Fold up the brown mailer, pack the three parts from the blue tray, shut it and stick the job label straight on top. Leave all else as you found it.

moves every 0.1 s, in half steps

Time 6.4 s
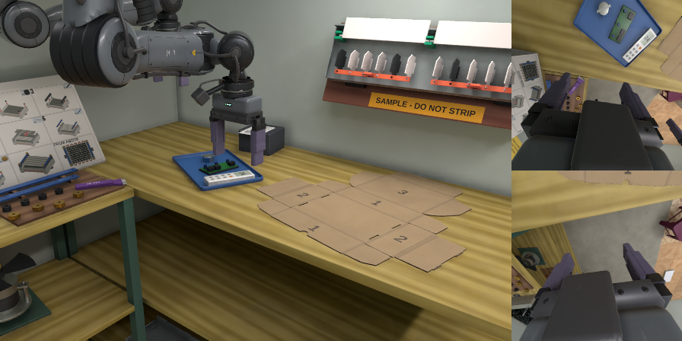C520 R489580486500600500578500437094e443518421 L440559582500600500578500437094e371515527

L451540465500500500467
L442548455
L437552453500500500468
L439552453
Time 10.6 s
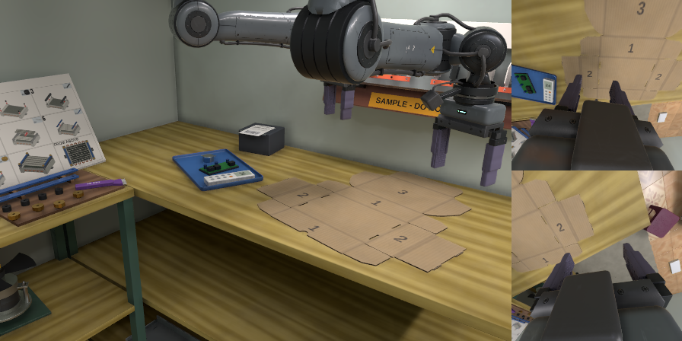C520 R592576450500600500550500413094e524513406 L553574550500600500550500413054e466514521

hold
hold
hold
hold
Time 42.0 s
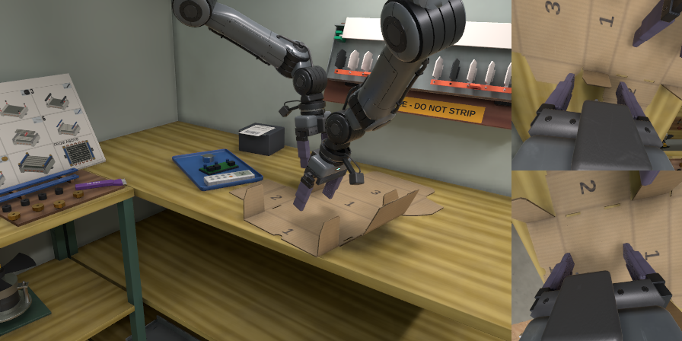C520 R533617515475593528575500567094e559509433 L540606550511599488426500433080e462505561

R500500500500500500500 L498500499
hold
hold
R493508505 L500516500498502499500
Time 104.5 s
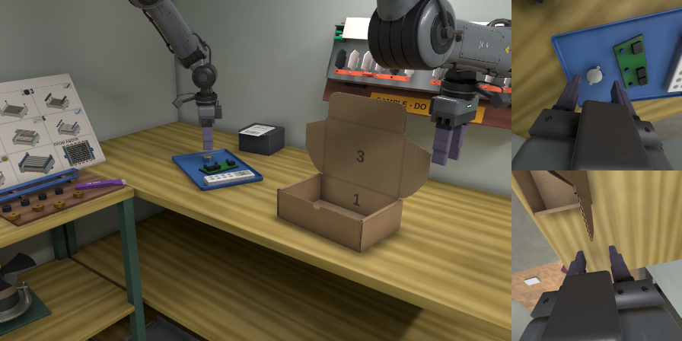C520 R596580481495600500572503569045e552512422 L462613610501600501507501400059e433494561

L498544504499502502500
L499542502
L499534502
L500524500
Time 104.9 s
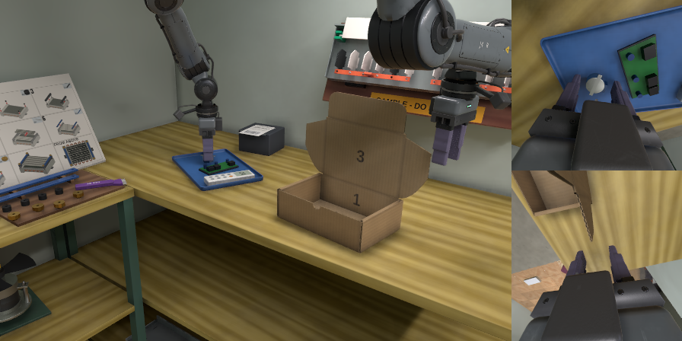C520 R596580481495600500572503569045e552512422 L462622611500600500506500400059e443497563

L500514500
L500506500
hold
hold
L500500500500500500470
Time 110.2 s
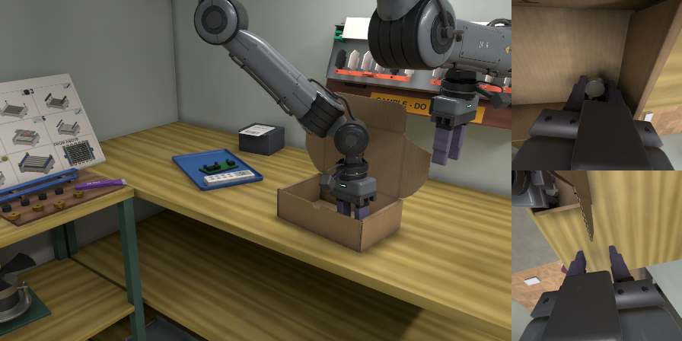C520 R596580481495600500572503569045e552512422 L553624486507599492555490417039e482513512

hold
hold
hold
hold
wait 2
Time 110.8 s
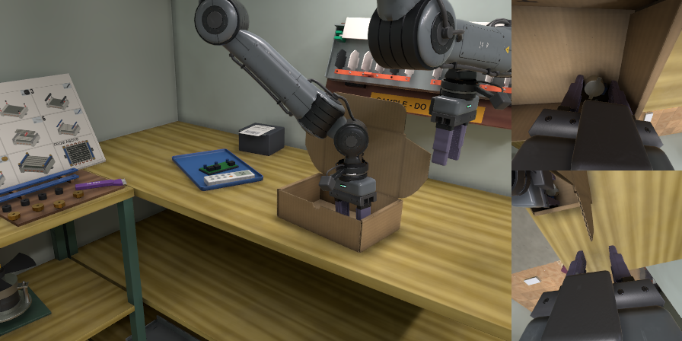C520 R596580481495600500572503569045e552512422 L552624486507599492555490417049e482513512

L499486502502500501500
L499468502504500505500
L500444500506500506500e479504514
L499428502508500506500e475504521
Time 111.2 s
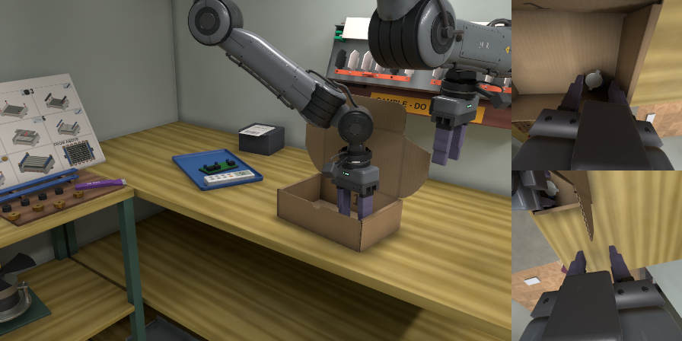C520 R596580481495600500573503569045e552512422 L553615486504600496555494417049e478513514

L491424513509500509500
L480428525507500508503
L463446548
L446466566502498501506
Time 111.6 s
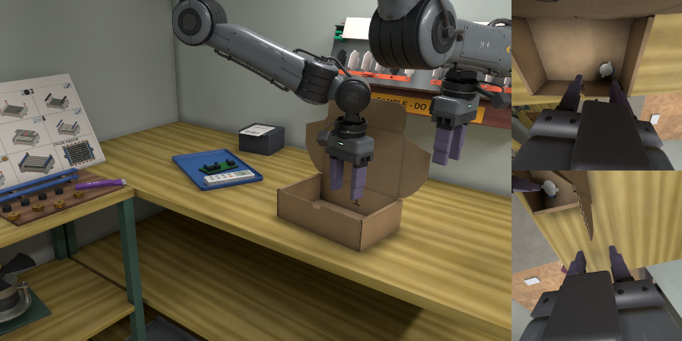C520 R596580481495600500572503569045e552512422 L547601494500600500556500417055e469514520

L439486581
L438498582500498500503
L437502584
L437502584500500500503
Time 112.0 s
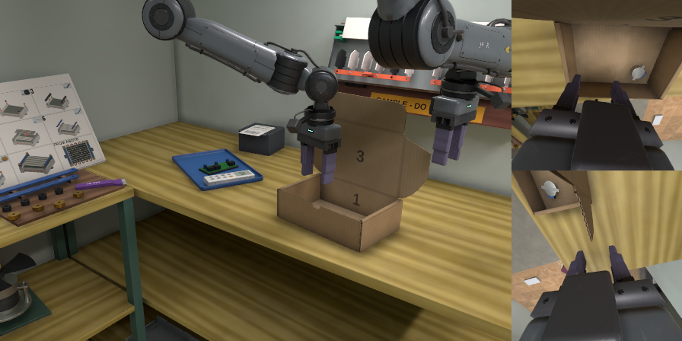C520 R596580481495600500572503569045e552512422 L533601512500600500557500418061e452511525

L437502584
L438504582500498500503
L438504582
L438502582502498501503
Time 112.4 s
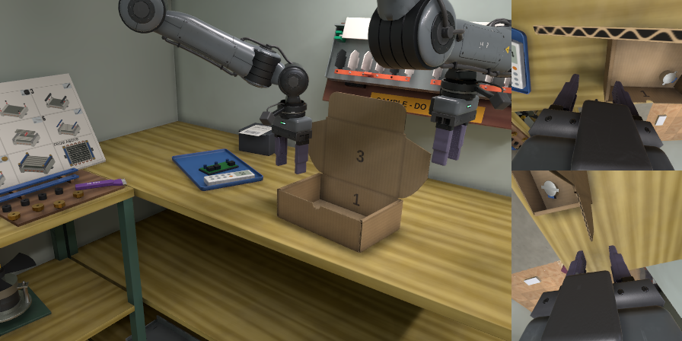C520 R596580481495600500572503569045e552512422 L519601531500600500557500418067e439507523

L437502584
L437504584500498500500e472486489
L438502582e478490490
L438502582500498500505e485492490
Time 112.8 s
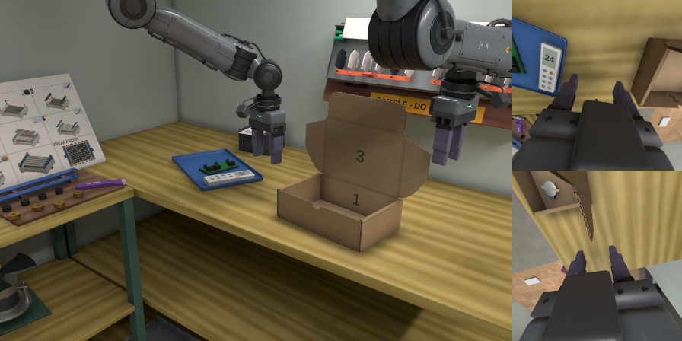C520 R596580481495600500573503569045e552512422 L505602549500600500558500419072e433504521

L439502581
L437502580502498501503
L438504582
L437504584
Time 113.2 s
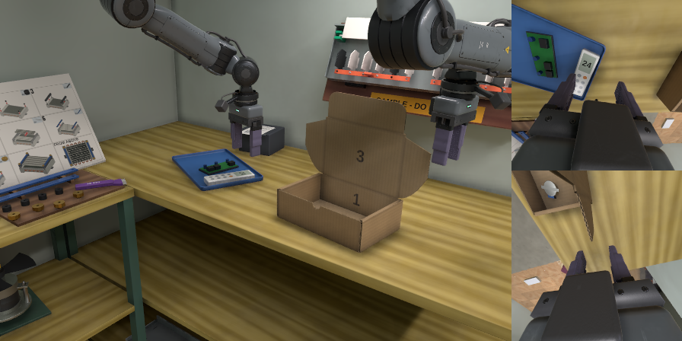C520 R596580481495600500572503569045e552512422 L491602567500600500559500419075e431503521

L439508583500498500500
L439516581
L442526578
L445530573499498502500
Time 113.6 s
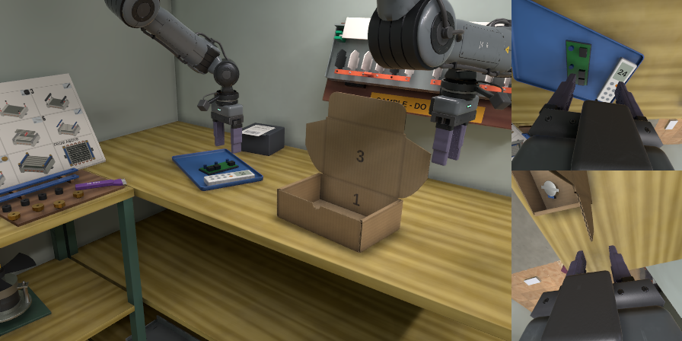C520 R596580481495600500572503569045e552512422 L478607585500600500560500420075e432503529

L459524555
L474516536
L486508517
hold
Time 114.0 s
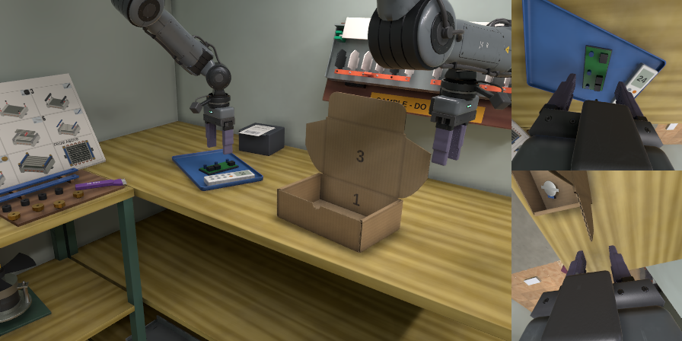C520 R596580481495600500572503569045e552512422 L472610592499600499560500420075e433503536

L500500500
hold
L500502500
L500508500
L497516501501498498500
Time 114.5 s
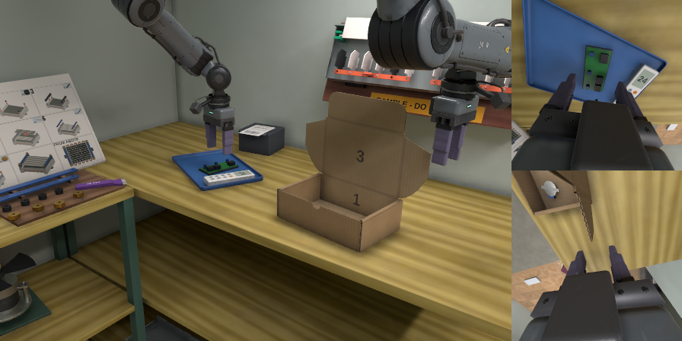C520 R596580481495600500572503569045e552512422 L472611592499600500560500420075e433503537

L496530503501496498500
L494544503502496501500
L498546504
L497542501500498500500
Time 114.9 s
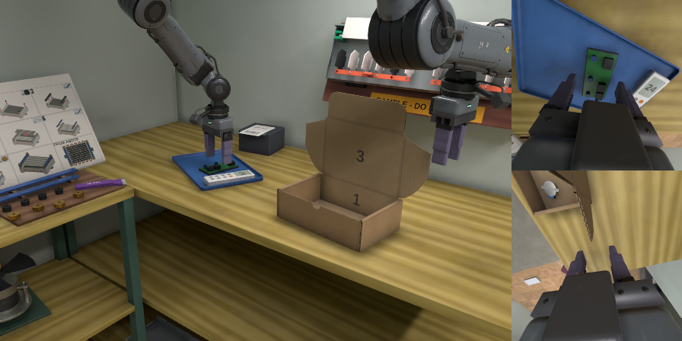C520 R596580481495600500572503569045e552512422 L472619593500600500562501422075e437504539

L497534501
L499524502
L500514500
L502506501
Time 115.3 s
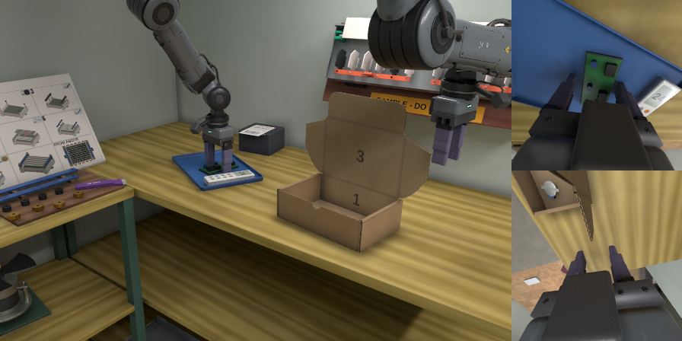C520 R596580481495600500572503569045e552512422 L471625593500600500563500422075e441505541

L500502500
hold
L500502500500500500470
hold
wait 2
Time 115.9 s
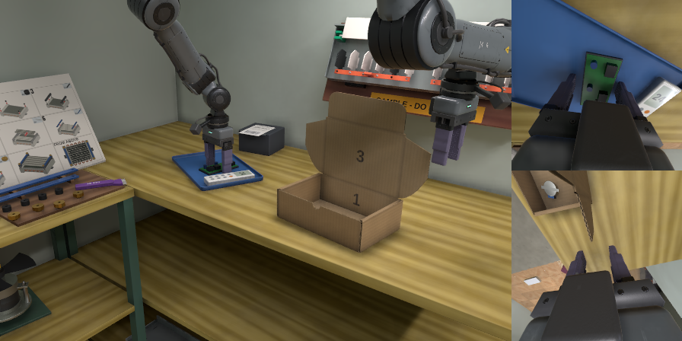C520 R596580481495600500572503569045e552512422 L471625593500600500563500422072e441505542

hold
hold
hold
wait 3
L499488497
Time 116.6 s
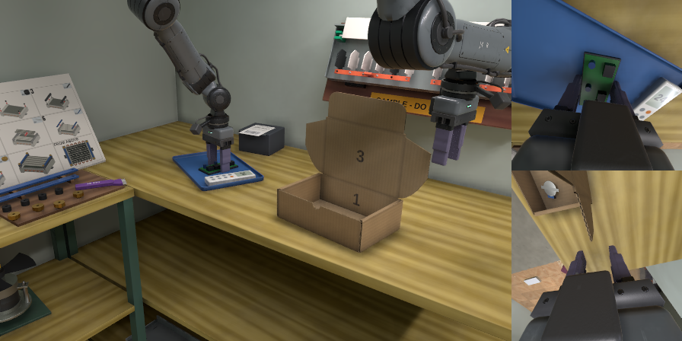C520 R596580481495600500572503569045e552512422 L471625593500600500563500422055e441505542

L500472496
L507452490
L518438480
L532436461
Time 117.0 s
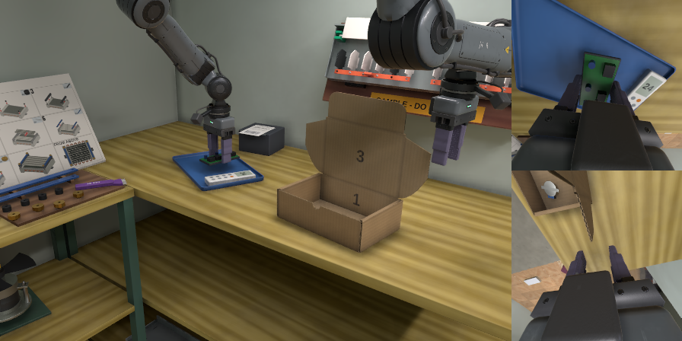C520 R596580481495600500572503569045e552512422 L473617591500600500563500422055e435504536

L545438445500498500500
L555444436
L558454434
L561470428498498499500
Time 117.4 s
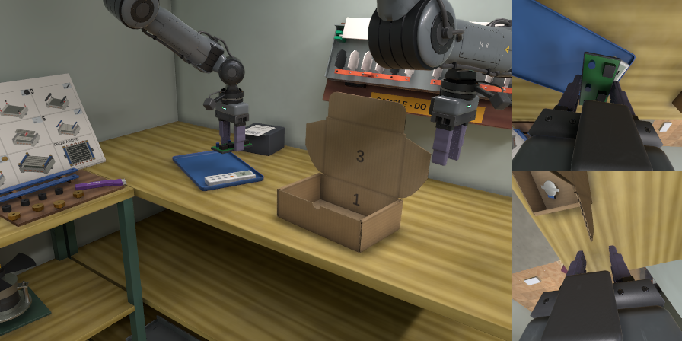C520 R596580481495600500572503569045e552512422 L484603577500600501564501423055e432503524

L564486423
L566494420500498500500
L566498420
L565500421501498498500
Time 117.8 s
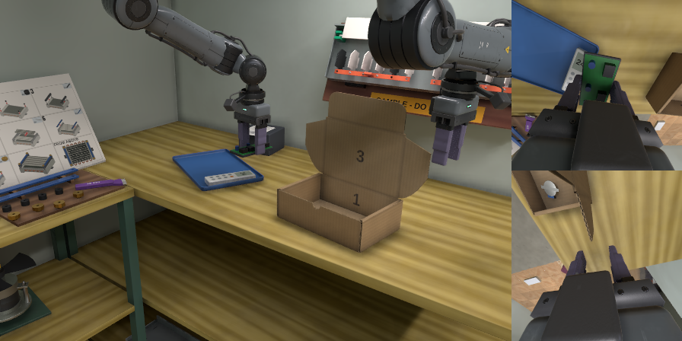C520 R596580481495600500572503569045e552512422 L499601560500600500565501424055e433504518

L565498421
L566498420500498500500
L566498420
L565498421498498499500
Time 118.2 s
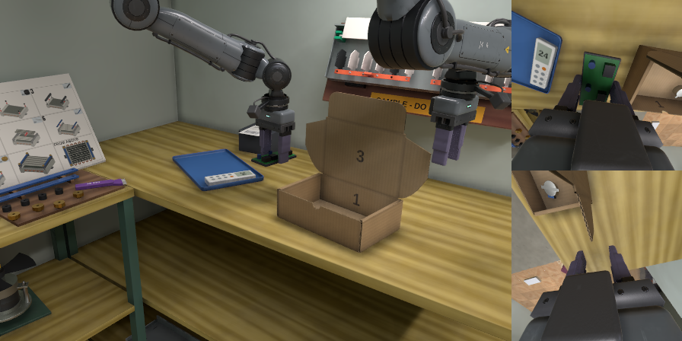C520 R596580481495600500572503569045e552512422 L513600542500600501566501425055e435505520

L563498420498498499500
L566498420
L566498420500498500500
L568498421
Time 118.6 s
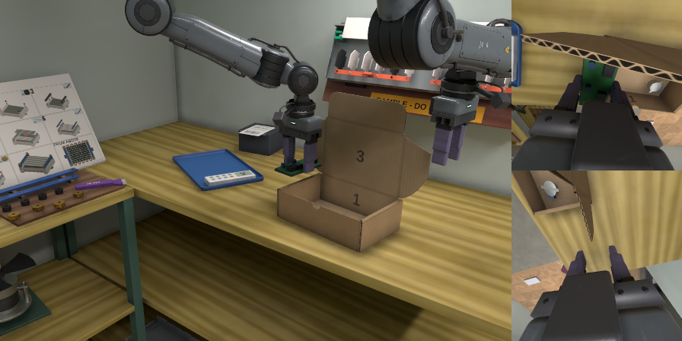C520 R596580481495600500572503569045e552512422 L527600524500600500567500426055e444509523

L567500422500498500500
L569504426
L568510432498498499500
L560522451
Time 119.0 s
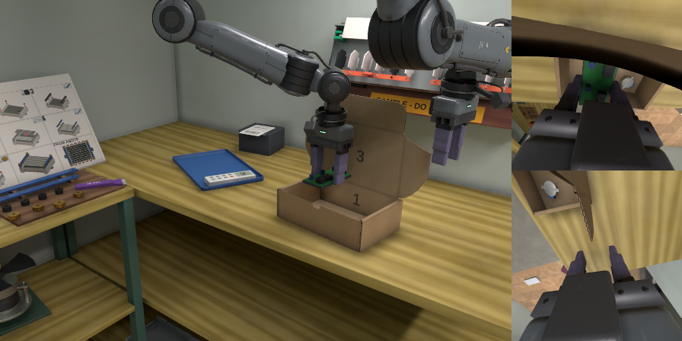C520 R596580481495600500572503569045e552512422 L543601508500600500568500427055e460513522

L547534468
L528552486
L513566498
L505570503
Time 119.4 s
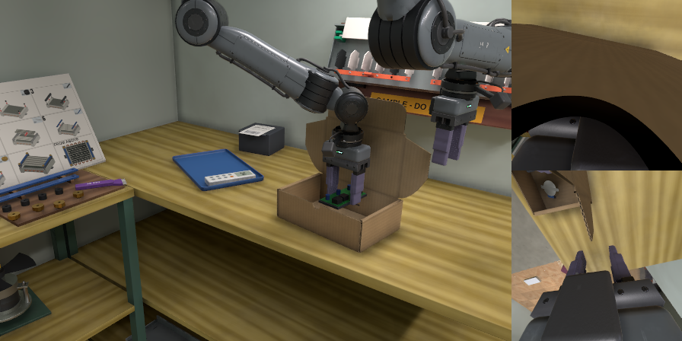C520 R596580481495600500572503569045e552512422 L549611503500600500569500427055e472514518

L503564504e542500498
L503548504
L499534502
L498518499
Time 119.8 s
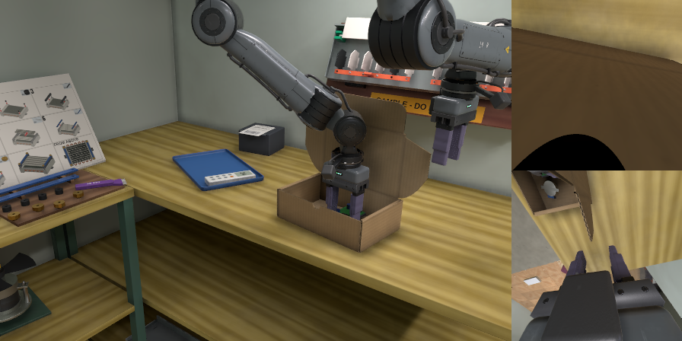C520 R596580481495600500572503569045e552512422 L550624504500600500569500427055e480514518

L500508500502500501510
hold
hold
L500500500
